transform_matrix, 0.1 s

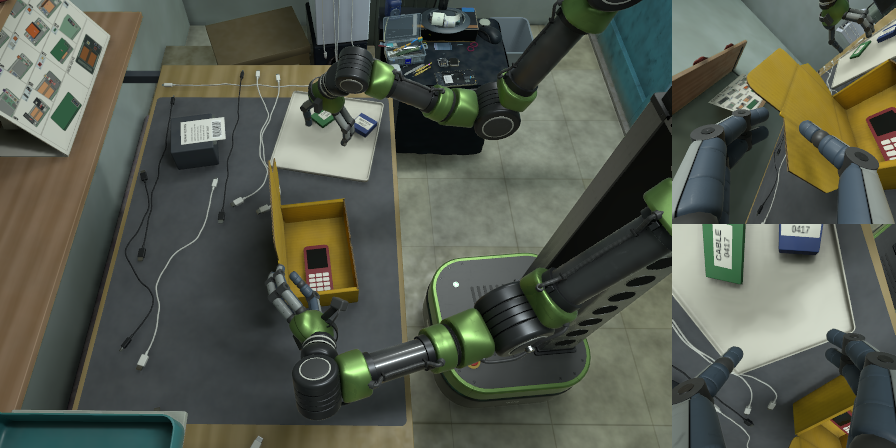R 572 -308 909, 0 1 -100, -82 57 0, 92, tips 0 -55 145, 12 54 147, -12 54 147. L 679 140 1016, 38 -92 -4, -56 -20 -80, 33, tips 0 26 145, 12 -25 147, -12 -24 147. Base. Camera 611 546 1890, -3 -51 -86, -100 8 -1
right matrix: -0.569 -0.822 0.004 0.572 -0.822 0.569 0.010 -0.308 -0.011 0.003 -1.000 0.909; gripper: 0.092; thumb: 0.000 -0.055 0.145; index: 0.012 0.054 0.147; middle: -0.012 0.054 0.147
left matrix: -0.733 -0.561 0.385 0.679 -0.329 -0.202 -0.922 0.140 0.595 -0.803 -0.036 1.016; gripper: 0.033; thumb: 0.000 0.026 0.145; index: 0.012 -0.025 0.147; middle: -0.012 -0.024 0.147
base: 0.000 0.000 0.000

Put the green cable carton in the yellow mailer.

right matrix: -0.672 -0.741 0.002 0.566 -0.741 0.672 0.000 -0.372 -0.002 -0.001 -1.000 0.897
left matrix: -0.683 -0.605 0.408 0.687 -0.299 -0.279 -0.913 0.138 0.666 -0.746 0.010 1.023; thumb: 0.000 0.025 0.145; middle: -0.012 -0.025 0.147
